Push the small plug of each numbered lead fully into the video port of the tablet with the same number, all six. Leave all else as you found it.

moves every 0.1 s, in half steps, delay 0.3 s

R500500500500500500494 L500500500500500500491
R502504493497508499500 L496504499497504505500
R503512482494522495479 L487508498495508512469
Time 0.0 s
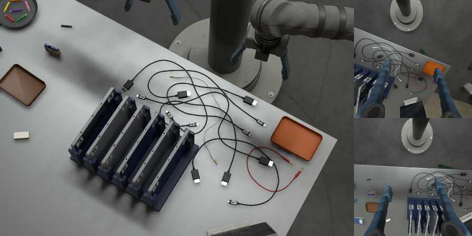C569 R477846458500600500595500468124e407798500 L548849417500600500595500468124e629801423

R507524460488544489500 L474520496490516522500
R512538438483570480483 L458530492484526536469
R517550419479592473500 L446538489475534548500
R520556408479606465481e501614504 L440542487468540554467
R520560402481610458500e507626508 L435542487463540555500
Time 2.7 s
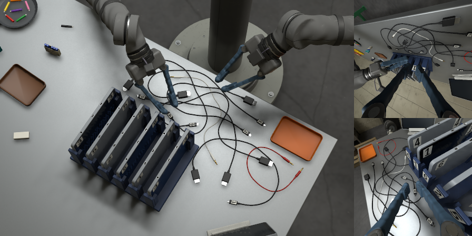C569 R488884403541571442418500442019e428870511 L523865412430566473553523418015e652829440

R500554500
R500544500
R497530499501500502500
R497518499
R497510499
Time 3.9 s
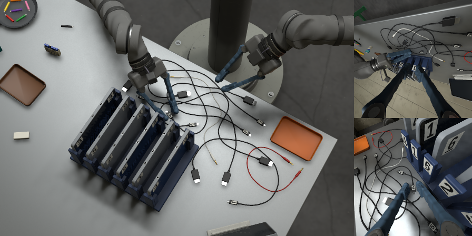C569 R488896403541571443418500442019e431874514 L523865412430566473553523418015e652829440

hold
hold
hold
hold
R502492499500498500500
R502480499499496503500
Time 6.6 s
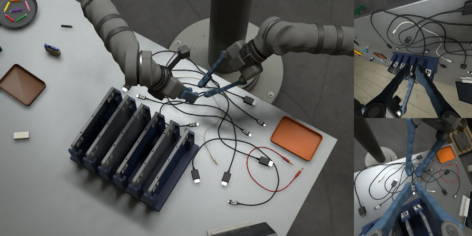C569 R503867405548587510567471432008e437823473 L511869410430566473553523418015e640835433

L495502497
L489506493
L479510488
L474512483
L474512485500502500500
L479510488
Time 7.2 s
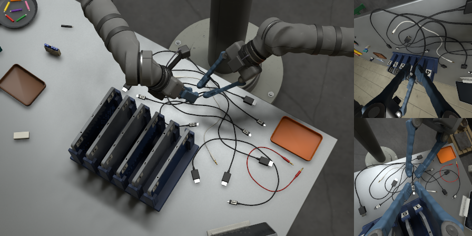C569 R503866405547587510567471432008e437822473 L511870410430566473553523419015e639836433

L487508493
L492504496500500500486
L497502499
hold
hold
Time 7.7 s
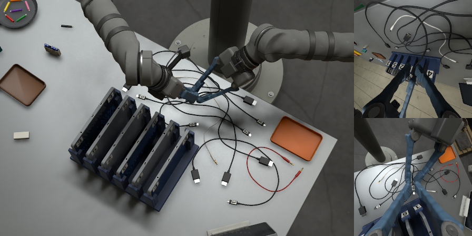C569 R503867405547587510567471432008e437822473 L506872407430566473553523418015e635837431

hold
hold
R499500498500500500511
hold
hold
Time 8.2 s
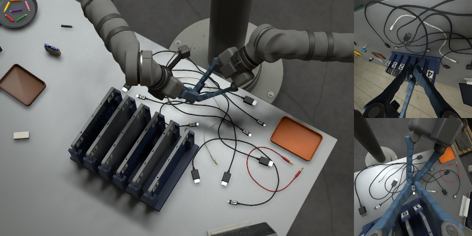C569 R503867405548587510567471432008e437823473 L506872407430566473553523418003e635838431

hold
R500500500
hold
R500500500
R495496497
R488488495 L499498498502498499500
R474478498 L498494494512492505500
R459472502 L496488489526482511500
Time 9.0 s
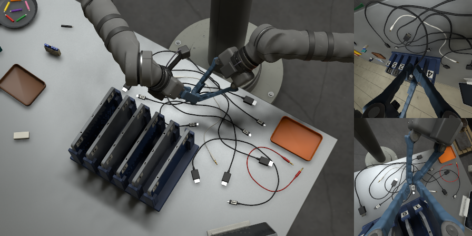C569 R503867405548587510567471432019e438822473 L506872407430566473553523418003e635837431

R439470519 L495478478551464522500
R423470536 L492468467572448530500
R412474554 L490460461591436537500
R412478561 L486456456600432540500
R427484554 L488454454607430540500
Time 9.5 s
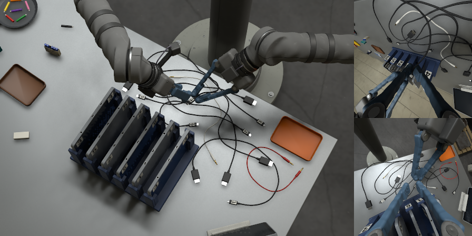C569 R496862406547588509567471432019e434819475 L506870405428565476560540431003e634838431

R446488542 L489452451610430537500
R468494525 L490452453613432534500e465538502
L490452453614434532500
L488454454616436531500
L488454454618436529500
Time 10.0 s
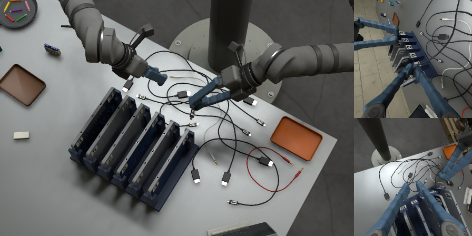C569 R481858416548587509567471432019e420818485 L503861395421559485559580510003e631844432

L488454454619440526500
L487454452616444523500
L481462445602452519500
L472472437583462512500
L462488430555476508500
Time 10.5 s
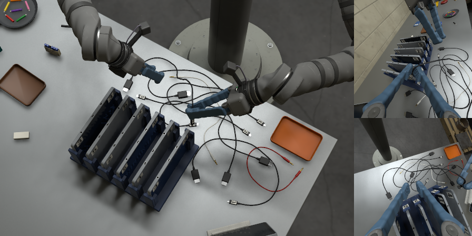C569 R479858417548587510567471432019e418818487 L501852387415552494525552581003e622850432

L456500426
L458514438511494503500
L463520455
L476524476
L486520490e480508502
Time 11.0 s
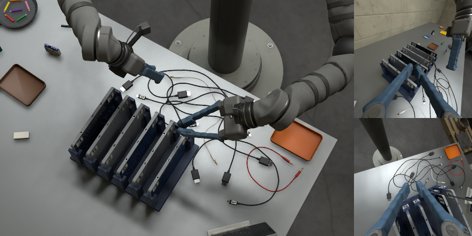C569 R479858417547587510567471432019e418817487 L494847373411545500500501600003e610849427

L492512496
hold
hold
hold
hold
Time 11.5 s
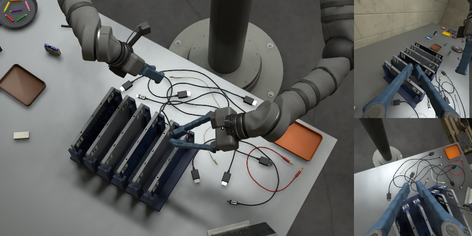C569 R479858417547587510567471432019e418817487 L490851368411545499499500600003e603849426

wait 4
L502504499501504497500
L506510500501514497500
L506514500503516497500
L504516499502512499500
L502516499
L500518500500502500500
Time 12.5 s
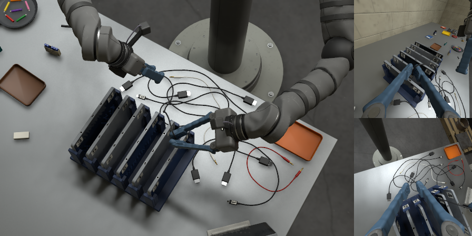C569 R479858417548587510567471432019e418817487 L490851368411546501501500600003e602848426

L500520500
L500518500
L500522500
L500524500
L500524500
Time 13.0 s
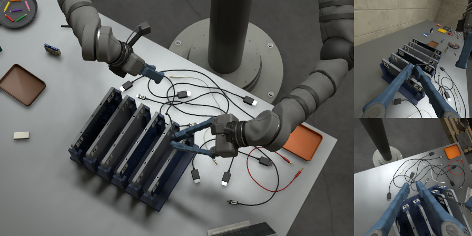C569 R479858417548587510567471432019e418817487 L491855368411546506506499600003e601847425

L500526500
hold
hold
L498524501
hold
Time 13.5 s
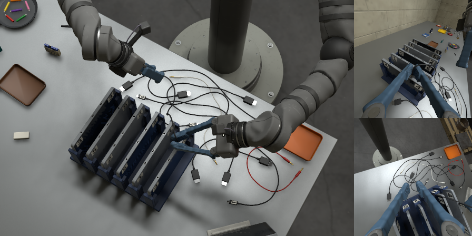C569 R480858417548587510567471432019e418817487 L491855368411545506507500600003e601848425

hold
L498526501
hold
hold
hold
L500512500
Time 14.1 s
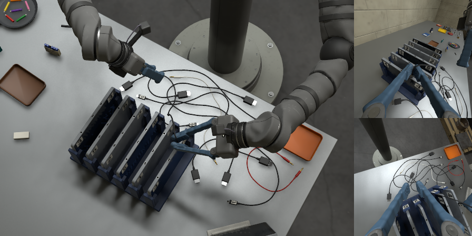C569 R480858417548587510567471432019e418817487 L491856368411545506507500600003e601848426

L500504500501500497519
L501502502
hold
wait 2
L500498500
R502500499498500501500
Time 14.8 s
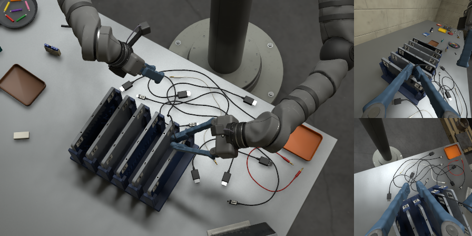C569 R479858417548587510567471432019e418817487 L491856368411546506507499600003e601848425

R514500490495506504500 L506498498
R529500479488512510500e510514493 L512498498
R557500460480526517500 L527496498
R582500441469536522497 L539494496
R601498427461546523500 L547484496
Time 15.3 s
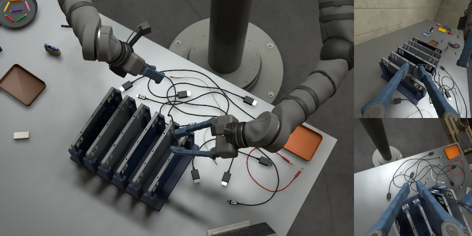C569 R480858417547588509567471431019e418818487 L491856368411546506507499600025e601848425

R611494420455550522500 L553472494
R616492416450552520500e569518452 L555464489500498494500
R618490415446552517500e576508449 L559466482502498487500
R616490416445552511500e580484448 L569496466504494472500
R608490423446548508500e578458449 L579534451506490458500
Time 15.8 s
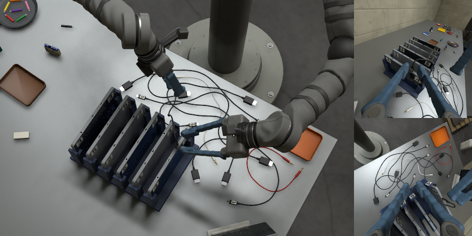C569 R495858405532593481553465423019e425821481 L498854367411546506507499600025e607847426

R590490439453536504500e569450458 L589570435507484448500
R566494455465526502500e553456469 L595590427504482440500
R536496474479514500500e533472484 L597598422503478436500
L597602422501478435500
R505498494496502499497 L590604426500478439500
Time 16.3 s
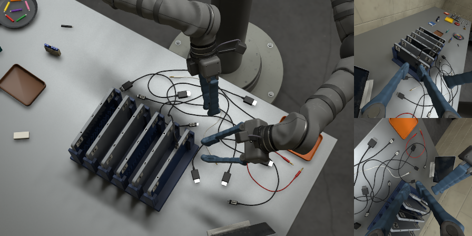C569 R518856389511581442531442425016e441817471 L513855360422563504501495600025e611837422

R499500498498500501497 L580604433500480446500
R500500500500500500497 L560596450498484459500
L542582466497488471500
L524560482497492482500
L510538493
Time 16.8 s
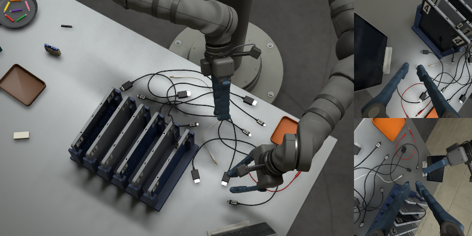C569 R523856385506575434526435429013e445813468 L532876345454589496485496599025e604827418

hold
L500508500
hold
hold
hold
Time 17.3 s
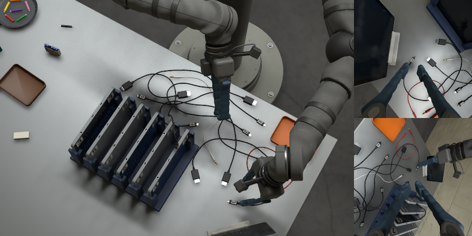C569 R523856386506575434526435429013e445813468 L537888341467594493479500598025e599827418

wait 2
L489508497
L475516493
L457526488501502502500
L446534487
L452538488
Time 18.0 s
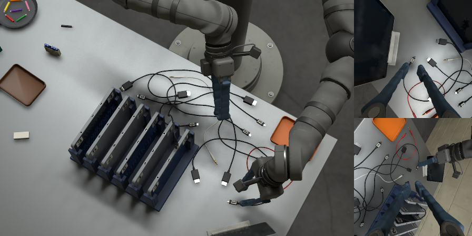C569 R523856386507575434526435429013e445813468 L537889340467594493479500598025e599828418

L466538492
L484530495
L493522498
L497514499
hold
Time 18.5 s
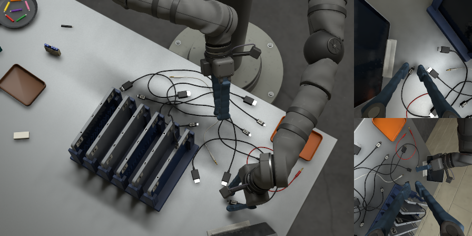C569 R523856386506575434526435429013e445813468 L528895338466594494480499598025e584828418

hold
hold
L500504500500500500475
hold
hold
hold
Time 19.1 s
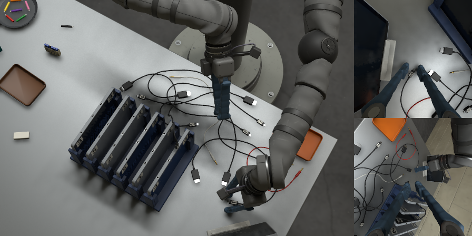C569 R523856386507575434526435429013e445813468 L527898338466594493479500598025e582828419

hold
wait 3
L501496502
L501486502
L500464506501498497500
L496442514503494495500
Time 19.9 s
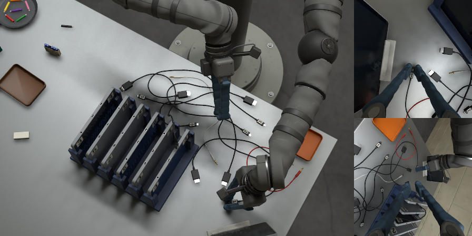C569 R523856386507575434526435429013e445813468 L527898338466594493479500598009e582828419

L490424528505488490500
R501502497 L484414549510480484500e529472493
R504508492 L475416575516468478500
R509516482e513496494 L469420595518458471500
R517526467e526486488 L464428607518452465500
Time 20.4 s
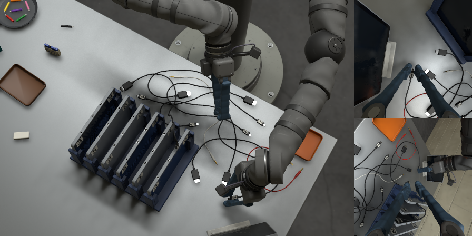C569 R523856386507575434526435429013e445813468 L527890340469595493476500597009e587826418

R524534455e537478484 L465436609516452464500
R524534455e540482486 L471450590513460469500
R518528463e532488488 L477464568509470476500
R510516478 L487478540506482486500
hold
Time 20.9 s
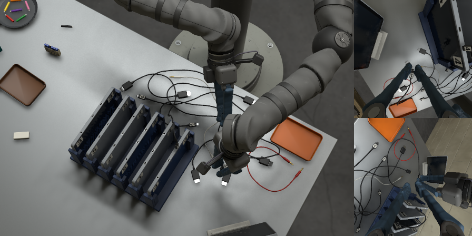C569 R525859381506575434526435428013e449812467 L521874358489599497450497587009e589819417

L498496507501496497500
hold
hold
hold
hold
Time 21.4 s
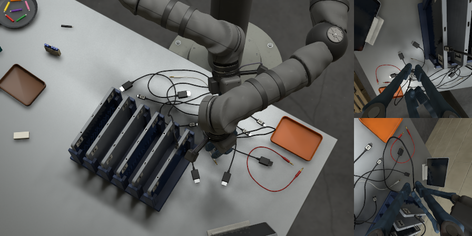C569 R527863376506575434526435429013e454810465 L518869367500600500439500579009e584814416

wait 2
R501504496500502500500
R501510489502504499500e511492496
R500518481506506498500e521486494
R498522473508508498500e529490491
R497522476508508498500
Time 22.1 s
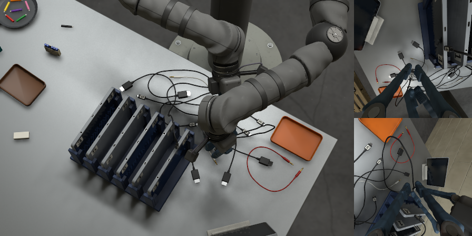C569 R527863376506575434526435428013e454810465 L518869367500600500438500579009e584814416

R498518480506508498500
R498512488
R500506494500502500486
hold
hold
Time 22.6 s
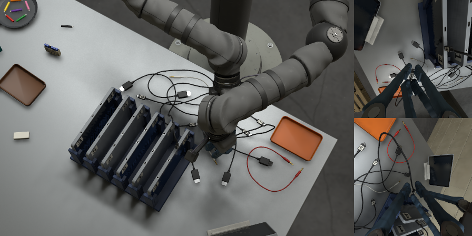C569 R527867372504578437521438424013e458809464 L518869367500600500438500579009e584814416

hold
hold
hold
L500500500500500500511
hold
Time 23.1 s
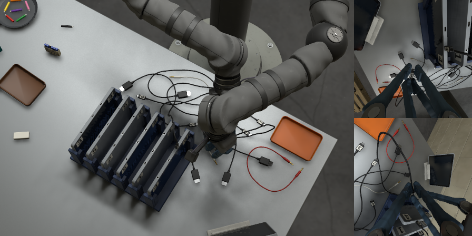C569 R527868371504578437521438424003e459810464 L518869367500600500438500579009e584814416

hold
hold
L497498499
L494492495
L489480493
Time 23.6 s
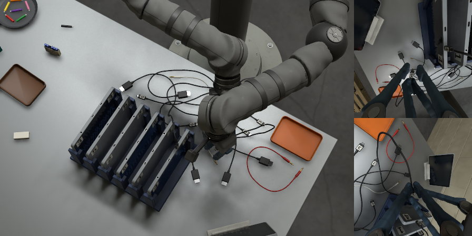C569 R527868371504578437521438424003e459810464 L518869367500600500438500579020e584814416

L490458486
L499438484
L528430481
R497498499499502498500 L564438484
R490490495500510492500 L599468488
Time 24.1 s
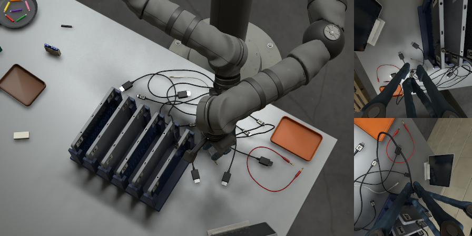C569 R527868371504578437521438424003e459810464 L516866365500600500438500579020e582812417

R475480487498520480500 L618496495
R451460477496536461500 L607516500
R431444465494550445500 L584520501
R414430458493562431500 L549514502
R404424452493568423500
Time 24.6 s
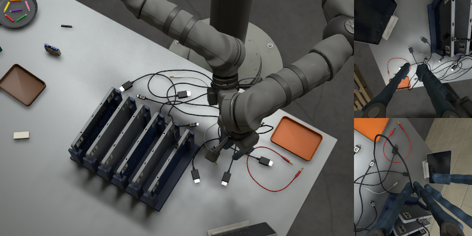C569 R525866370504577436511436424003e458810464 L532857363500600499438500579020e593806416

R399422452494570418500
R397426450494570414500
R394442449496568411500
R392464450497568409500
R388490457499560415500
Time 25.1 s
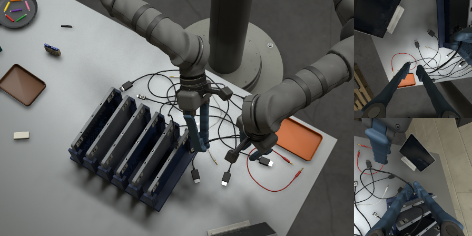C569 R507851361512570430448445435003e446815468 L540860363500600500438500579020e604808416

R390508469500552425500
R396514490501534448500
R408516506501520468500
R431518513e468532531
R455522510499504496500
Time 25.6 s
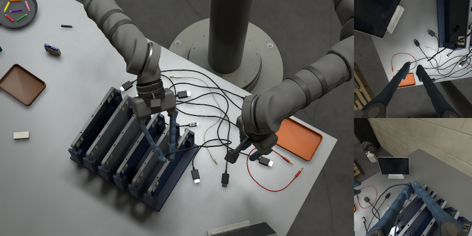C569 R485846353519561423405491469003e437827474 L540860363500600500438500579020e603808416

R478524503
R493518498
R499512498
hold
hold
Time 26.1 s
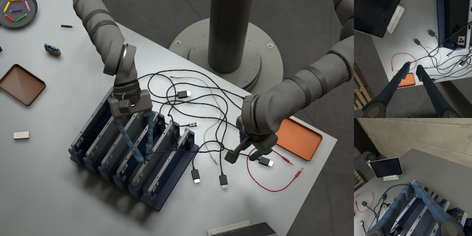C569 R473850354520559421403499475003e431834480 L540860363500600500438500579020e603808416

hold
hold
R500500500
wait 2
R501504502501498497500
R499510504501496497500
R497514505
R497516503
R498516501
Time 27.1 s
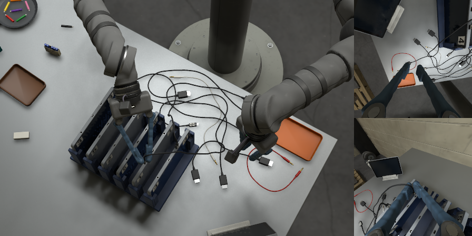C569 R474852354520559422403499475003e432835480 L540860363500600500438500579020e603808416

R500516500
R500516500
R500516500
R500518500
R500520500
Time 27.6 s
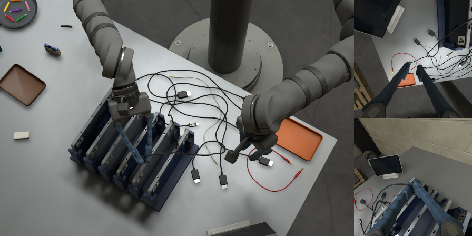C569 R473855354522559422404500473003e431837481 L540860363500600500438500579020e603808416

R500522500
R500524500
R498526501
R498528501
hold
